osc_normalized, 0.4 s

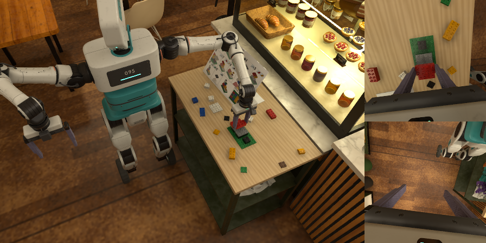R 366 -392 1150, 0 0 -100, 0 100 0, 128. L 403 497 869, 0 0 -100, 3 -100 0, 63. Base. Camera 1146 -160 2146, -56 23 -80, 41 91 -2

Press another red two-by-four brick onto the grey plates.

[0.000, 0.000, 0.000, 0.000, 0.000, 0.000, -1.00, -0.002, 0.001, -0.118, 0.000, 0.000, 0.000, 0.18, 0.000, 0.000, 0.000]
